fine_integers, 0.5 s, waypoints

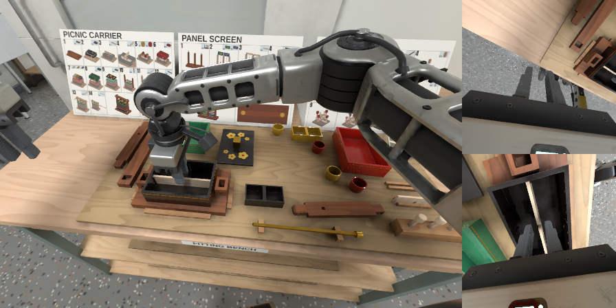R 428 54 79, 0 0 -100, -96 27 0, 22. L 439 330 194, -1 0 -100, 0 -100 0, 24. Base. Head -10 46. Camera 119 -14 453, 68 -12 -72, -17 -98 0
42788,5414,7930,-18950,25039,-6,2212,43904,33032,19356,31366,23,-118,2420,0,0,0,-1752,8033

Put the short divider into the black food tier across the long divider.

40232,-4893,10194,-18952,25067,-5,2212,43899,33034,19346,31369,22,-118,2420,-2,-5,-3,-1763,8035
